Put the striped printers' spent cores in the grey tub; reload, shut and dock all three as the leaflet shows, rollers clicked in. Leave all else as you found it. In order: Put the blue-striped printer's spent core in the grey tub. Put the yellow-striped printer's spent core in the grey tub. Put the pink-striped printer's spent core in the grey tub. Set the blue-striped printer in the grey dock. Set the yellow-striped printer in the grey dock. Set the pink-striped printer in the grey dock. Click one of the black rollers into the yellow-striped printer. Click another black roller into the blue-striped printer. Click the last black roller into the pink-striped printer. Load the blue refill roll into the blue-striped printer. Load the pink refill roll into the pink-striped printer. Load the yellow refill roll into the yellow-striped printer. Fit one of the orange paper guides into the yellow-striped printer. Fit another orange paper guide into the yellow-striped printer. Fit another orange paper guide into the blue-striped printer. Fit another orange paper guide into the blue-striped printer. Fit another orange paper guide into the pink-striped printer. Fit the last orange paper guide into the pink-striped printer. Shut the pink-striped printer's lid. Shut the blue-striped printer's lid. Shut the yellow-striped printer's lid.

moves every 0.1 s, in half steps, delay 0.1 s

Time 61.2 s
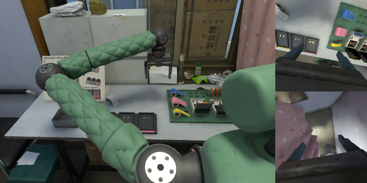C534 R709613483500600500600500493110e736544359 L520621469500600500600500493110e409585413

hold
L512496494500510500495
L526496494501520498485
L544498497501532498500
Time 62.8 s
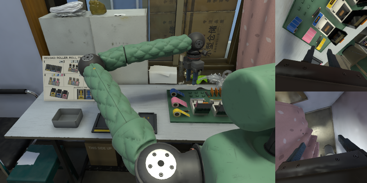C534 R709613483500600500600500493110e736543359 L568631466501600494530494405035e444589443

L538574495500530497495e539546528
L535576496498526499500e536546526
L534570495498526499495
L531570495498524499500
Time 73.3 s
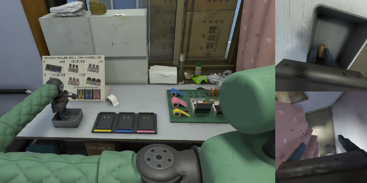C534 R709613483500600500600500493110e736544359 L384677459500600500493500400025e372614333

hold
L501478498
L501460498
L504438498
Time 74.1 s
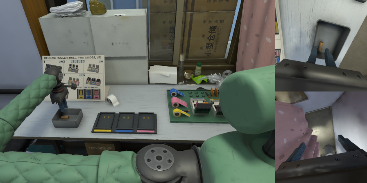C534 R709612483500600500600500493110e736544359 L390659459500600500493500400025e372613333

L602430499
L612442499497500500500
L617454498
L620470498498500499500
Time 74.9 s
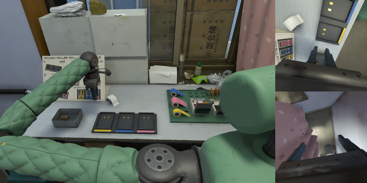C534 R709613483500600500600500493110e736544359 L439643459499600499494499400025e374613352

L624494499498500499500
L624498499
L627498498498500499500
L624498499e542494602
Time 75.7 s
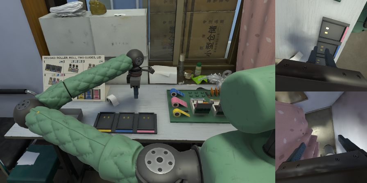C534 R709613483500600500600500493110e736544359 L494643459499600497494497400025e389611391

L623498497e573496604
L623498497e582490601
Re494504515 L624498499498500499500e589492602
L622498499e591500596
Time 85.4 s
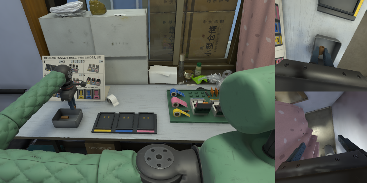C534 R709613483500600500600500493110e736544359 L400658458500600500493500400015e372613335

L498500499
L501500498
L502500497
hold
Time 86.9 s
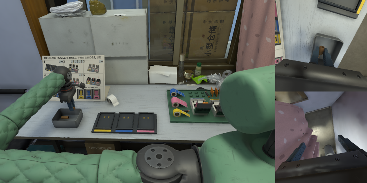C534 R709613483500600500600500493110e736544359 L400661458500600500493500400015e372613335

L501552498
L501546498
L501532498
L501522498
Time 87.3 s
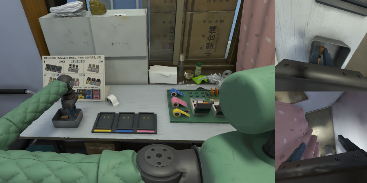C534 R709613483500600500600500493110e736544359 L400674458500600500493500400015e372613334

L501512498
L501504498
hold
hold
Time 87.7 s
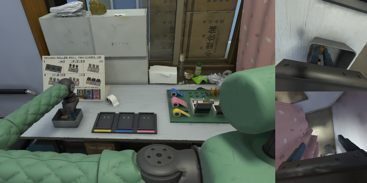C534 R709613483500600500600500493110e736544359 L400677458500600500493500400015e372613334

hold
L501496498500500500510
hold
hold
hold
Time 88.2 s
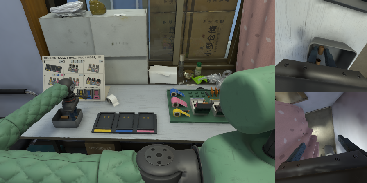C534 R709613483500600500600500493110e736544359 L400677458500600500493500400025e372613334

hold
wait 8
Re496502512 Le500492510
hold
L502496497
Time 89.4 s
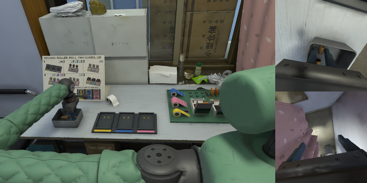C534 R709613483500600500600500493110e736545359 L400677458500600500493500400025e372613335

hold
Re494500515 Le501494508
hold
hold
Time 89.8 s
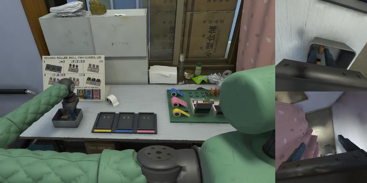C534 R709613483500600500600500493110e736545359 L400677458500600500493500400025e372611335

Le503496510
hold
hold
Re493502513 Le500496510
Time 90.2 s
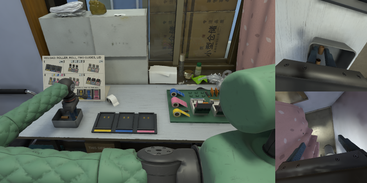C534 R709612483500600500600500493110e736544359 L400677458500600500493500400025e372609335

hold
hold
Le501496508
hold
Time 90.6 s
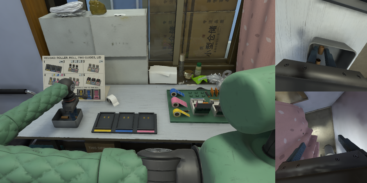C534 R709613483500600500600500493110e736544359 L400677458500600500493500400025e372607335

Le501496508
hold
Le502494511
hold
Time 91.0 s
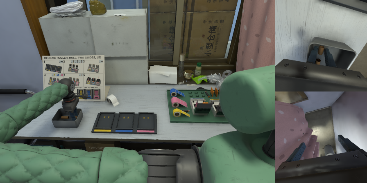C534 R709613483500600500600500493110e736544359 L400677458500600500493500400025e372605335

Le502494511
hold
Le500500510
Le500496510
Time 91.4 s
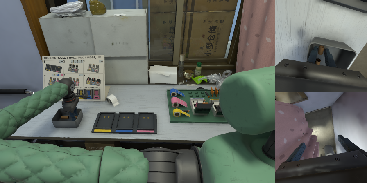C534 R709613483500600500600500493110e736545359 L400677458500600500493500400025e373601336

Le502490511
Le503488510
Le503488510
Le502490511
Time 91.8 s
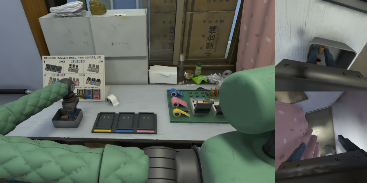C534 R709613483500600500600500493110e736545359 L400677458500600500493500400025e374595337

Le502488511
Le503484512
Le505482514
hold
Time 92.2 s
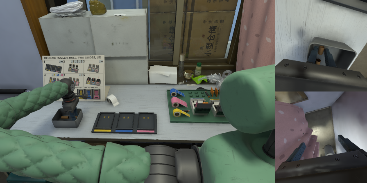C534 R709613483500600500600500493110e736544359 L400677458500600500493500400025e375588338

hold
hold
hold
hold
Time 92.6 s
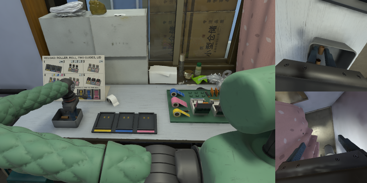C534 R709613483500600500600500493110e736544359 L400677458500600500493500400025e376586339

hold
Le495526504
Le490548497
Le488558496
Le490556500
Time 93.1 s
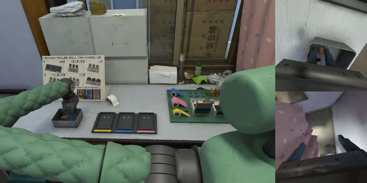C534 R709613483500600500600500493110e736544359 L400677458500600500493500400025e375588338

Le492552501
Le493548503
Le494542501
Le495544504
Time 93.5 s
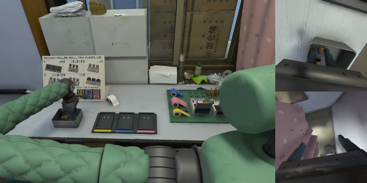C534 R709613483500600500600500493110e736544359 L400677458500600500493500400025e374595337

Le495544504
hold
Le496534505
hold
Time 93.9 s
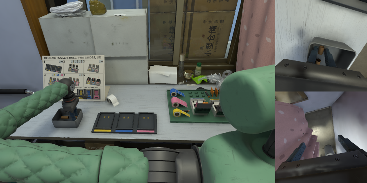C534 R709613483500600500600500493110e736544359 L400677458500600500493500400025e373600336

Le498528506
Le498528506
hold
Le498522506
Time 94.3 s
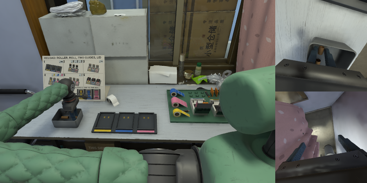C534 R709613483500600500600500493110e736544359 L400677458500600500493500400025e372604335

hold
Le499522509
hold
Le497524508
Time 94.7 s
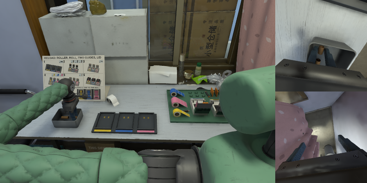C534 R709613483500600500600500493110e736545359 L400677458500600500493500400025e372606335

hold
hold
Le499518509
hold
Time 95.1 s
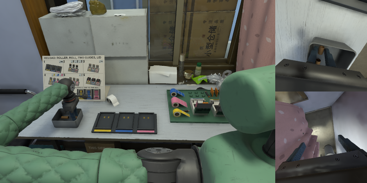C534 R709613483500600500600500493110e736544359 L400677458500600500493500400025e372608335

L501496498
Re497500515 Le500516507
hold
hold
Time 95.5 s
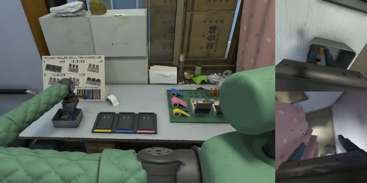C534 R709613483500600500600500493110e736545359 L400677458500600500493500400025e372610335

hold
Re494500515 Le501516508
hold
hold
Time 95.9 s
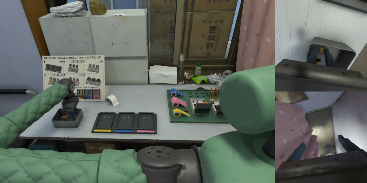C534 R709613483500600500600500493110e736545359 L400677458500600500493500400025e372611334

hold
Re495500514 Le501512508
hold
hold
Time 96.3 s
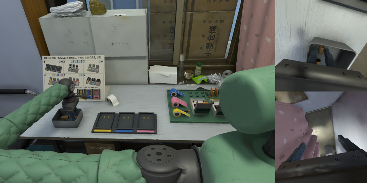C534 R709613483500600500600500493110e736545359 L400677458500600500493500400025e372613334

hold
Re496502512 Le501512508
hold
hold
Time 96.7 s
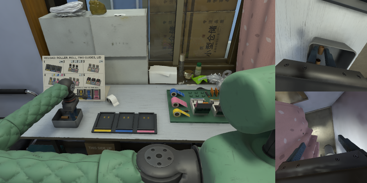C534 R709613483500600500600500493110e736545359 L400677458500600500493500400025e372614334

hold
Le500508507
Re494500515 Le501512508
hold
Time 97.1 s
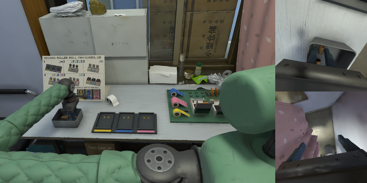C534 R709613483500600500600500493110e736545359 L400677458500600500493500400025e372615334

hold
hold
Re496502512 Le501508508
hold
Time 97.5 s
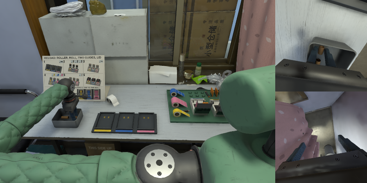C534 R709613483500600500600500493110e736545359 L400677458500600500493500400025e372617334

hold
Le501506508
Re491494513
Le503502510
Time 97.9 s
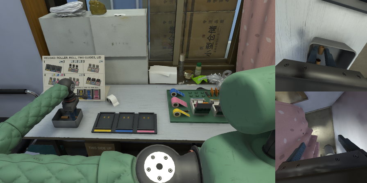C534 R709613483500600500600500493110e736545359 L400677458500600500493500400025e372619334

hold
hold
hold
hold
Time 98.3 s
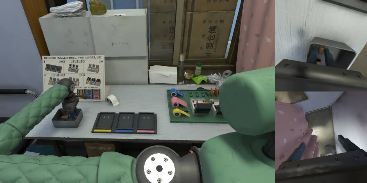C534 R709613483500600500600500493110e736545359 L400677458500600500493500400025e372619334

L501482498
L501462498
L504438498
L510424497
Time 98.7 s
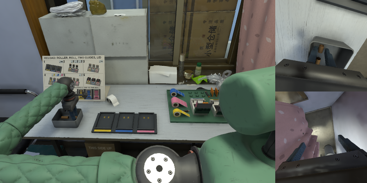C534 R709613483500600500600500493110e736545359 L400672458500600500493500400025e372619334

L534418500
L562422500
L589424500
L602430499
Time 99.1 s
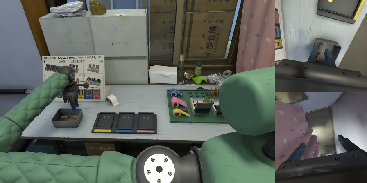C534 R709613483500600500600500493110e736545359 L407657458500600500492500400025e372617337

L609442500498500499500e508470557
L616452500e512462565
Re495496511 L619468499498500499500e512460568
L623480497e518462574
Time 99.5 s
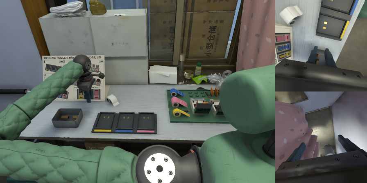C534 R709612483500600500600500493110e736544359 L430645458500600500493500400025e374611347

L627488498e523456581
L626494500498500499500
L623496500
L626498500498500499500
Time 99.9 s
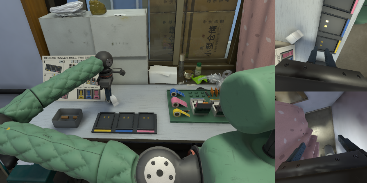C534 R709613483500600500600500493110e735544359 L457643459499600499493499400025e377603362

L622498499e543454595
L623498500498500499500e547450596
L623496500e556452600
L622498499
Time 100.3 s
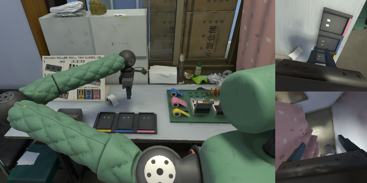C534 R709613483500600500600500493110e736544359 L488643459499600498493498400025e389590386

L623498500498500499500
L620498501498500499497e575464601
L625496501e583460600
L623496500498500499497e589464596
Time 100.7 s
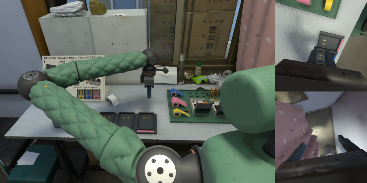C534 R709613483500600500600500493110e736544359 L512643459499600497493497400025e400584402

L622498499e594470592
L623498500e599474589
L619496502e603478582
L622496502e610480580
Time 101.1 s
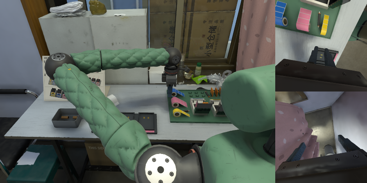C534 R709613483500600500600500493110e736544359 L539643459499600496493495400022e420576421

L618498501e609486571
L619498499498500499500e614490568
L622498499e615494563
L622498499e621496558
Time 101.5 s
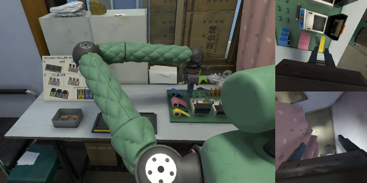C534 R709613483500600500600500493110e736544359 L566643460499600495493495400022e444571437

L619498499e620498549
L618498501498500499500e620504545
L615504502e620508539
L605514502e610514532
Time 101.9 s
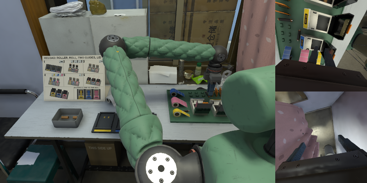C534 R709613483500600500600500493110e736544359 L594643460499600494493493400022e470569447

L596522500e602524529
L589528500e596526525
L580536501e591530521
L574542499e585536519
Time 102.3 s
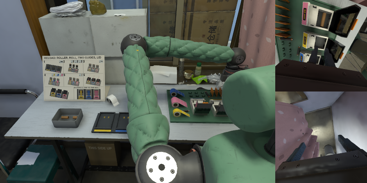C534 R709613483500600500600500493110e735543359 L615648460499600493493493400022e492571452

L567540499e577538516
L560538499498500499500e572538513
L547532500e560532509
L534524500
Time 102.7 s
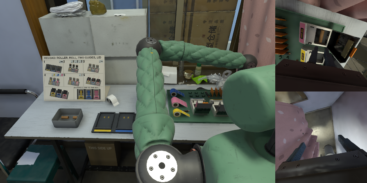C534 R709613483500600500600500493110e735543359 L631657460499600492493492401022e508577455

L520512500
L508504499
L501502498
L500502497
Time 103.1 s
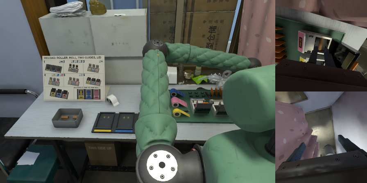C534 R709613483500600500600500493110e735543359 L637661461499600492493492401022e513579456

hold
L498498499
hold
hold
hold
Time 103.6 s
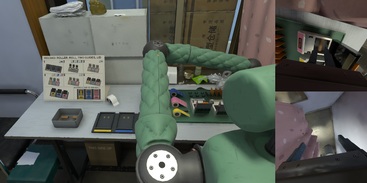C534 R709613483500600500600500493110e735543359 L637662461499600492493492401022e514580456

hold
hold
L495498496
L494498498
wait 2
